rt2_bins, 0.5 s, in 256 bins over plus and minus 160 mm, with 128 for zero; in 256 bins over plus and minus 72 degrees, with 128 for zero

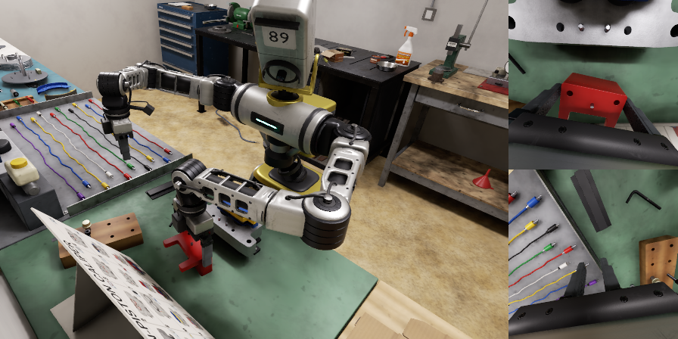R 381 -310 148, 0 0 -100, 31 95 0, 28. L 413 48 56, 0 0 -100, 19 98 0, 110. Base. Camera 747 505 664, -63 -54 -56, -67 74 6

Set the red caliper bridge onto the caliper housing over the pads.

0 128 128 128 128 128 128 191 128 128 125 128 128 128 43 128 128 128
